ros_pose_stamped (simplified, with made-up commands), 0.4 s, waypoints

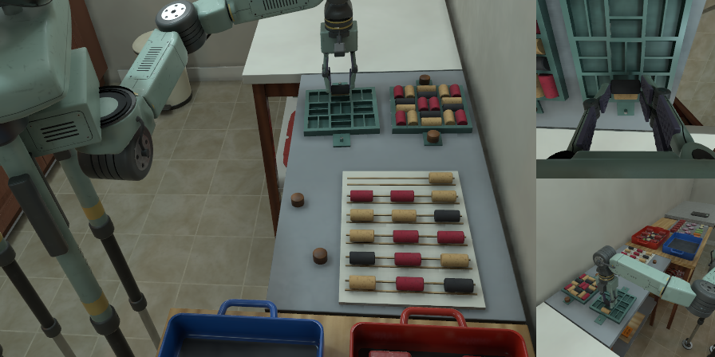R 757 220 67, 0 0 -100, -94 33 0, 44. Base. Camera 372 -874 795, 12 74 -66, 96 -25 -11
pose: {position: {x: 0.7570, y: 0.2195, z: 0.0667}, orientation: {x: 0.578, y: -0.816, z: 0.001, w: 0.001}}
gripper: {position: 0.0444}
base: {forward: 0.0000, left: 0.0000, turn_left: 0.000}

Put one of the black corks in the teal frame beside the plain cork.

pose: {position: {x: 0.7569, y: 0.2193, z: 0.0525}, orientation: {x: 0.578, y: -0.816, z: 0.001, w: 0.001}}
gripper: {position: 0.0397}
base: {forward: -0.0001, left: -0.0001, turn_left: 0.000}
